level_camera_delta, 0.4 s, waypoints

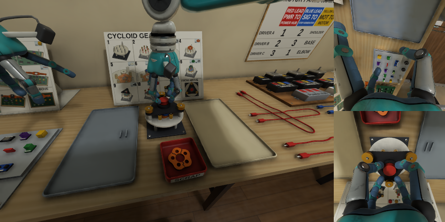R -9 176 297, 0 100 0, -81 0 58, 38, tips 0 -25 123, 26 0 123, 0 26 123, -26 0 123. L -298 120 210, -1 100 0, 91 0 -42, 62, tips 0 37 123, 96 0 108, 0 -38 123, -95 0 110. Base. Head -10 38. Camera 291, 0 62 79, 100 0 0

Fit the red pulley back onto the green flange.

R500495500500500500494t500505500i496500500m500496500r505500500 L500500500500500500499t500500500i500500500m500500500r498500498 B500500500
